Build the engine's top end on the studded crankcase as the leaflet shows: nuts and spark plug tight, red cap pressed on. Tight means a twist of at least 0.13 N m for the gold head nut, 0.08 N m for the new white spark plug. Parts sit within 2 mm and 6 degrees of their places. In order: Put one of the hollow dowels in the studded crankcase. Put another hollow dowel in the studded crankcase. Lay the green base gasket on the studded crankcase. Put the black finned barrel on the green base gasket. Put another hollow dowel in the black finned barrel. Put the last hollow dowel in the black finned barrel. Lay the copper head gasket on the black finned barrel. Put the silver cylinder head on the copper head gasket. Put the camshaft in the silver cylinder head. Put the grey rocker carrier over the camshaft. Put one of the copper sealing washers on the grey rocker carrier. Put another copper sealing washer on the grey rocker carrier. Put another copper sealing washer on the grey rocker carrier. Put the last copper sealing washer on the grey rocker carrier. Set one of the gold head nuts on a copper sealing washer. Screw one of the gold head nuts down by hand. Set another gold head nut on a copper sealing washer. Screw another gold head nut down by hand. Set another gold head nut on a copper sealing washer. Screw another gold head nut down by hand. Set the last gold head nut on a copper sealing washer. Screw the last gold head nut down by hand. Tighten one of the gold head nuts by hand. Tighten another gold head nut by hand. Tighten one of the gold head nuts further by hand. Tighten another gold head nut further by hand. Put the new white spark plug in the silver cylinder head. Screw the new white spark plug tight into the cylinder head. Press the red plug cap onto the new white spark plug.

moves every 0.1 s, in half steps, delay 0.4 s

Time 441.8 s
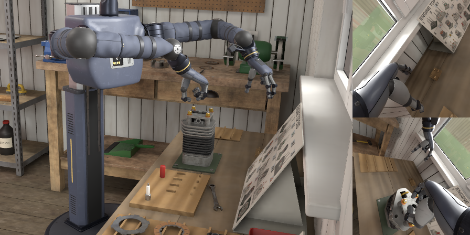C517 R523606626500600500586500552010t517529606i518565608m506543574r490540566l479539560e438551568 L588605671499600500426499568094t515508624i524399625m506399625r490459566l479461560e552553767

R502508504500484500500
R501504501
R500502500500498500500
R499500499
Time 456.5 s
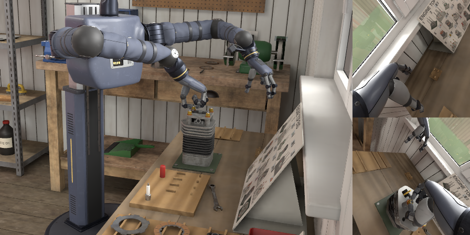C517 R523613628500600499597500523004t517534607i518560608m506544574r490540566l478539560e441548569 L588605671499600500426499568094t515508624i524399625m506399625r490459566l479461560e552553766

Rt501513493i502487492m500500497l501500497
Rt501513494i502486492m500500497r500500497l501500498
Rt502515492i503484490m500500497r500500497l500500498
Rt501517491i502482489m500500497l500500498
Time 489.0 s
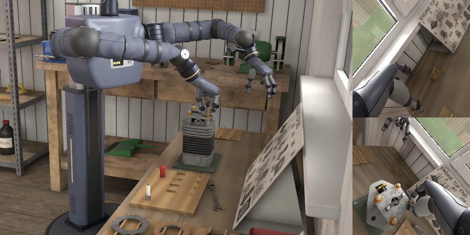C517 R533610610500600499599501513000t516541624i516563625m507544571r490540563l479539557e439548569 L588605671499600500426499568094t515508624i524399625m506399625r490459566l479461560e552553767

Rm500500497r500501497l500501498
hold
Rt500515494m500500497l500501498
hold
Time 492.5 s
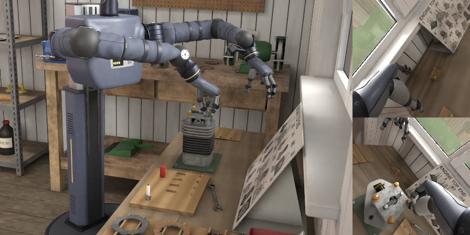C517 R533610608500600499599500513000t513542624i515563626m507545570r490541562l478541556e439548569 L588605671499600500426499568094t515508624i524399625m506399625r490459566l479461560e552553766

Rt488505500i510495500
Rt496507500i504493499
Rt506512499i498485497
Rt512516496i494479494
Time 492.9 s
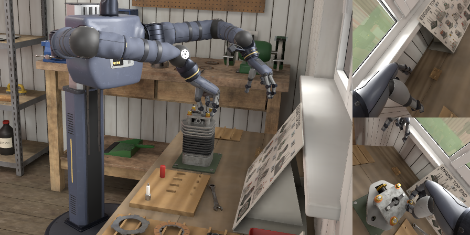C517 R533610610500600499599501513003t513538624i520567626m507545570r490541562l478541556e439548569 L588605671499600500426499568094t515508624i524399625m506399625r490459566l479461560e552553767

Rt516513497i494482495
hold
Rt513512496
Rt511513495i497484495
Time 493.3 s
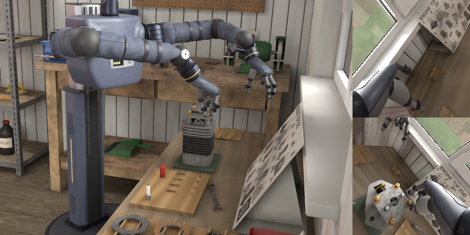C517 R533610609500600499599500513000t506543624i527566627m507545570r490541562l478541556e439548569 L589605671499600500426499568094t515508624i524399625m506399625r490459566l479461560e552553767

Rt511514494i497483494
Rt511515493
R498500509t512516493i499483494
Ri499482494
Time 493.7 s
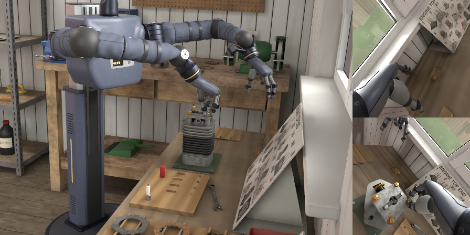C517 R533610608500600499599500512000t511544625i522564627m507545570r490541562l478541556e439548569 L588605671499600500426499568094t515508624i524399625m506399625r490459566l479461560e552553766

Rt512517493
Rt505498500i498500499
Rt505496500i499503499
Rt505494500i499505499
Rt504496500i501504500
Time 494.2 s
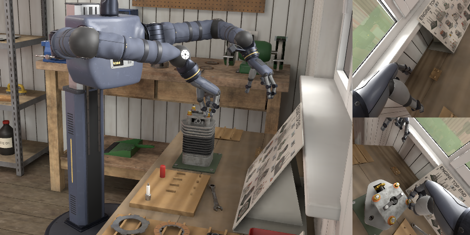C517 R533610609500600499599500513000t509543624i519562626m507545570r490541562l478541556e439548569 L589605671499600500426499568094t515508624i524399625m506399625r490459566l479461560e552553767

Rt500499500i505501500
Rt496503500i508498500
Rt494505500i508495500
Rt497507500i505494500
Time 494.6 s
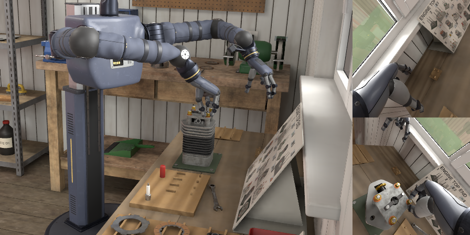C517 R533610609500600499599501513004t510537623i518567625m507545570r490541562l478541556e439548569 L588605671499600500426499568094t515508624i524399625m506399625r490459566l479461560e552553767

Rt504510499i499488498
Rt511515497i494481495
Rt514517495i493477493
Rt515513497i494482495
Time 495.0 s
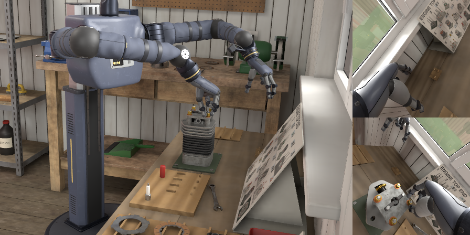C517 R533610609500600499599500513001t505540624i527567626m507545570r490541562l478541556e439548569 L589605671499600500426499568094t515508624i524399625m506399625r490459566l479461560e552553767

Ri496484495
Rt512513496
Rt511513495
Ri499485495
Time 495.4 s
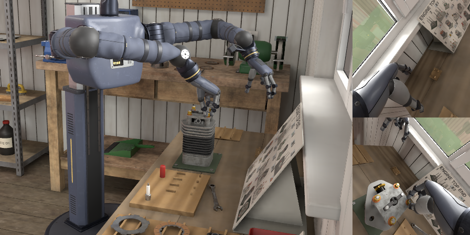C517 R533609608500600499599500512000t510543624i523564627m507545570r490541562l478541556e439548569 L588605671499600500426499568094t515508624i524399625m506399625r490459566l479461560e552553766

Rt511514494i499484494
Rt511515494
hold
Rt511515494i499483494
Rt506513495i499485495
Rt502503498i500495498
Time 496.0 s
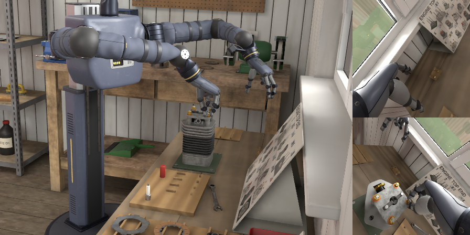C517 R533610608500600499599500513000t511543624i520563626m507545570r490541562l478541556e439548569 L588605671499600500426499568094t515508624i524399625m506399625r490459566l479461560e552553766

Rt499495500i501503500
Rt501494500i502504499
Rt503495501i500504500
Rt505497500i497502500
Rt505498500i495501500
Rt499500500i501500500
Rt499498501i500498500m500499502r500500501l500499501
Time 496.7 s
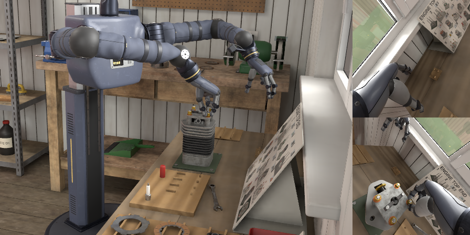C517 R533610609500600499599500513002t510538624i521566626m507545570r490541562l478541556e439548569 L588605671499600500426499568094t515508624i524399625m506399625r490459566l479461560e552553767

Rt500495501i498495500m500499504r500500502l501498503
Rt502494501m499499504
Rt502504500i497496499r500499503
Rt501505500i499499499l500500501
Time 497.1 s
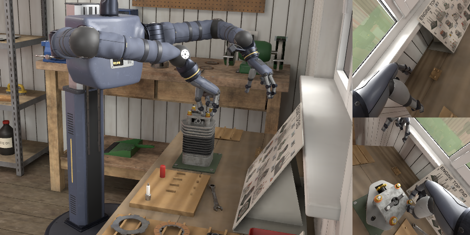C517 R533610609500600500599501513004t514537624i519568626m507545570r490541562l478541556e439548569 L588605671499600500426499568094t515508624i524399625m506399625r490459566l479461560e552553767

hold
Rt501505500
Rt500505500i499500500
Rt500504500
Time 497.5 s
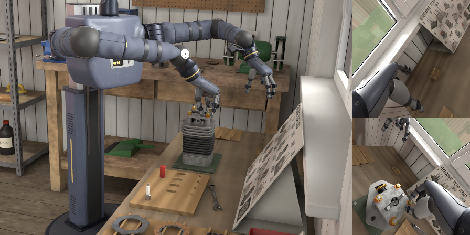C517 R533609610500600499599501513004t514535625i516564626m506544574r491540565l479539559e439548569 L588605671499600500426499568094t515508624i524399625m506399625r490459566l479461560e552553767

Rt501511495i501489497m500500499r499500499l500500499
Rt503524489i504476491m500500497r500500497l500500497
Rt505534480i507466483l501500497
Rt504532482m500500497r500500497
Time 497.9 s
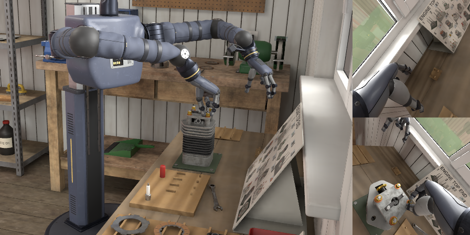C517 R533609610499600499599501513000t515539625i515565626m506544574r491540566l479539560e439548569 L588605671499600500426499568094t515508624i524399625m506399625r490459566l479461560e552553766

R500498494t502531482i506469484m500500497r500500497l501501497
R498498493t499519488i505472486m500500497
Rm500500497r500500497
Rt494486506i499507502m500500503r500500502l500500502 L497498497
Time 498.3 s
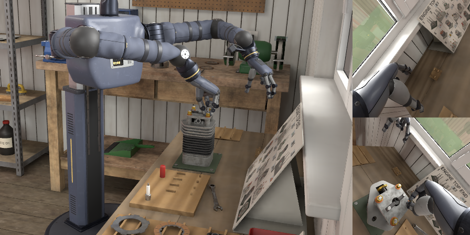C517 R533610611500600500599500514000t520553619i516558623m506544571r490540563l479539557e439548569 L588605671499600500426499568094t515508624i524399625m506399625r490459566l479461560e552553767

R497500497t494492504i500498500m500500505r500500505l500499505
R500500497t496505498i502485494m500500503r500501503l500500502
Rt499520488i505472486m500500497r499501498l500501498
R498500496t500522486i505472485m500500497l501500497
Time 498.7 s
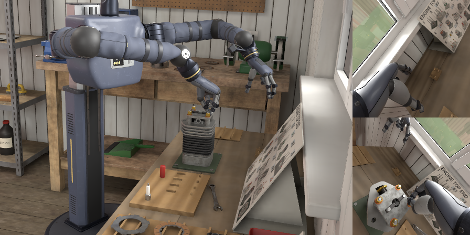C517 R533609611500600500599500514000t522554619i517558624m506544568r491540561l479540555e440548569 L589605671499600500426499568094t515508624i524399625m506399625r490459566l479461560e552553767

R498500496t499522487i505472485m500500497l500500498
R498500496t494487505i499505502m500500503r500500502l500499502
R499500499t494493503i500497500m500500505r500500504l500499504
Rt496507496i503484493m500500502r500500502l500500502
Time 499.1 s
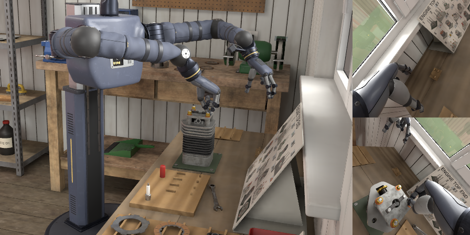C517 R534609611500600500599500513000t521554619i516557624m506544569r490541562l479540556e440548569 L589605671499600500426499568094t515508624i524399625m506399625r490459566l479461560e552553766

Rt500521487i506472485m500500497r500501498l501501498
Rt501523485i506472484m500500497r500500497
Ri506472484m500500497r500500497
Rt499521488m500500497r500500497l500500498
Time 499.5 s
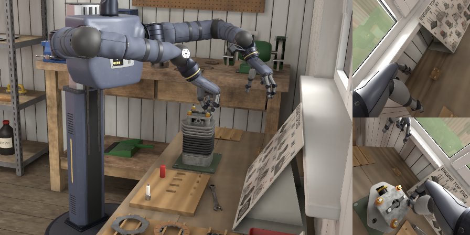C517 R534609611500600500599500513000t519550621i516557624m506544573r490540564l479539558e440548569 L588605671499600500426499568094t515508624i524399625m506399625r490459566l479461560e552553766

R499498499l500500498
Rm500500497r500501497l500500498
R499500499t497520487m500500497r500501497l500501498
Rt497520487m500500497l500501498
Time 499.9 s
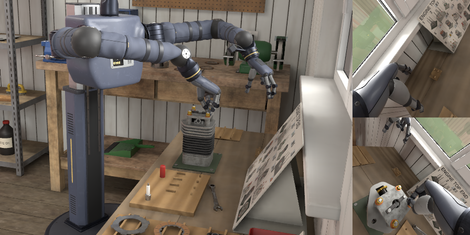C517 R534610611500600500599501513000t522553619i516556624m506544569r490541561l479540555e440548569 L589605671499600500426499568094t515508624i524399625m506399625r490459566l479461560e552553766

Rm500500497r500501498
Rm500501498l500501499
Rr500501499l500501499
Rt491479505i499505502m500499511r500498510l501498508
